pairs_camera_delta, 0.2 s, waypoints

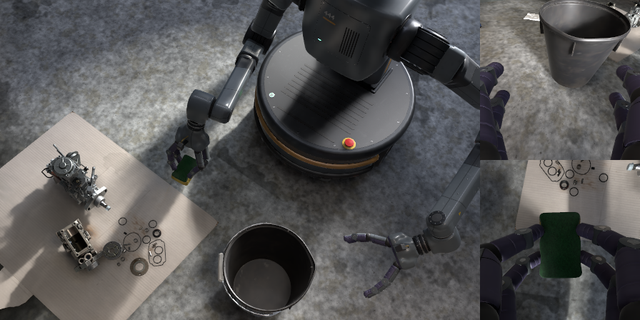R -188 25 1799, -24 76 60, -88 -44 20, 43, tips 22 -31 176, 22 32 176, -22 34 176, -22 -34 177. L 371 327 1602, -88 38 28, -26 -88 38, 151, tips 22 88 176, 22 -88 176, -22 -88 176, -22 88 176. Camera 1823, 3 -47 -88

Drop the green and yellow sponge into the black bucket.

R: position x=+25 y=+19 z=-34 rotation rx=-0.3 ry=-1.0 rz=-1.2 grip=-15 thumb thumb_x=+0 thumb_y=+2 thumb_z=-1 index index_x=+0 index_y=-2 index_z=+0 middle middle_x=+0 middle_y=-5 middle_z=-1 ring ring_x=+0 ring_y=+5 ring_z=-2 | L: position x=+0 y=+0 z=+0
